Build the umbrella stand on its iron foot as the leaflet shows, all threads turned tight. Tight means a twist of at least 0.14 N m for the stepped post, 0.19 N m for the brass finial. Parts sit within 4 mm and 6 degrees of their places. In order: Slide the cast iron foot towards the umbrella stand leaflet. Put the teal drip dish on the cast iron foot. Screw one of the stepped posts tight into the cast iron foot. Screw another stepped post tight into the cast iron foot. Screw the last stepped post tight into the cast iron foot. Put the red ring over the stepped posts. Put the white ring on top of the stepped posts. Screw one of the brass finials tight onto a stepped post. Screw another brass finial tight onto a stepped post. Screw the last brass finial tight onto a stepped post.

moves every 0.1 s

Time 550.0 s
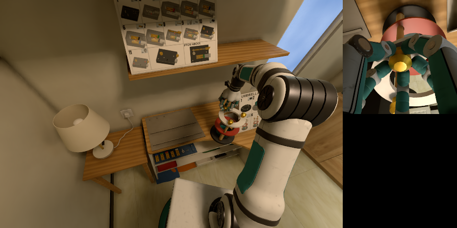C549 R588643393500600500562500422028t500478647i519490646m516515647r491520646l479498647e564544301

Ri501500499m500500499r500499499l501499499
R501497498t500497500i503499500m501502499r499501499l499498499
R501492498t500492500i508499500m503508499r494504499l493495499
R499486497501500499500t500497500i503501500m500504500r495501500l496496499
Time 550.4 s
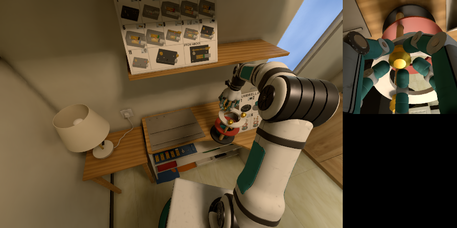C549 R588641393500600500562500421036t500473646i524489646m518519646r488522645l476495646e564543300

R495480494503499499500t500496500i505501500m501505500r495503500l495496500
R489477487506497499500t500495501i506500501m502505501r495504501l494497501
R480480477511495498500t500491501i509499501m504508501r493507501l492496501
R472484469515494497500t500489500i511498500m505510500r492508501l490496500
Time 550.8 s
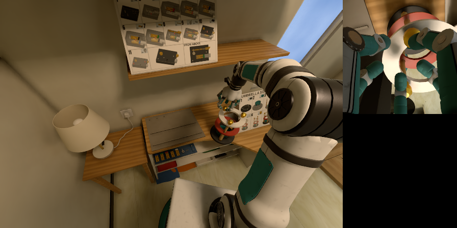C549 R581632386502599513566508425050t500466647i531489647m520526647r482527646l468490647e560536288

R465487464517493497500t500489500i511497500m506510500r492509501l490496500
R462489462517492497500t500489500i512496500m506510500r493509500l489496500
R458492461512491498500t500489500i512496500m507510500r493510500l489496500
R456495461507490499500t500489500i511496500m507510500r493510500l489496500
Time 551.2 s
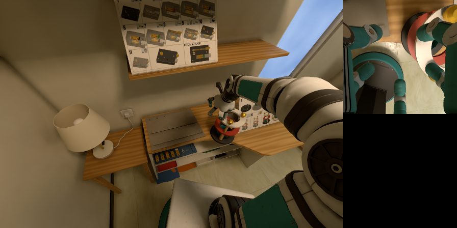C549 R564628371504594534575520437079t500452647i545485647m528538647r473538647l456486647e553528260

R457497464504490500500t500489500i511497500m507509500r493510500l489496500
R460497467503491501500t500492500i509497500m506508500r494508500l491497500
R470498475502493501500
R481499484501495501500r498502500
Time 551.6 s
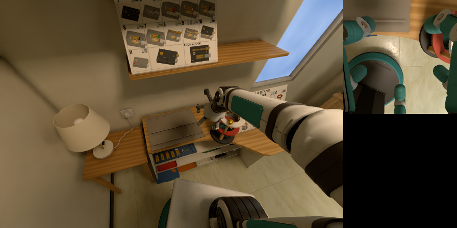C549 R548627359500592539582523448099t500443647i555482647m534547647r466547647l446482647e552529242

R491500492i501500500
hold
hold
R501499500
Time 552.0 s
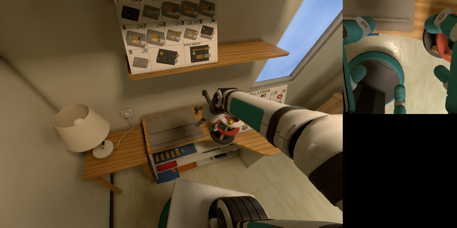C549 R547627357498592539583523449100t500442647i555482647m534547647r466547647l445482646e552529240

hold
hold
hold
hold
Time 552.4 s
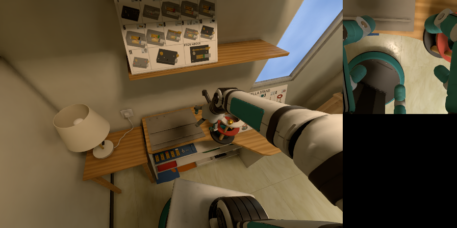C549 R547627358498592539583523449100t500442647i555482647m534547647r466547647l445482646e552529240

hold
hold
hold
hold
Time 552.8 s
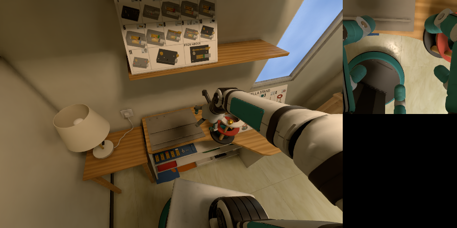C549 R547627358498592539583523449100t500442647i555482647m534547647r466547647l445482646e552529240

done
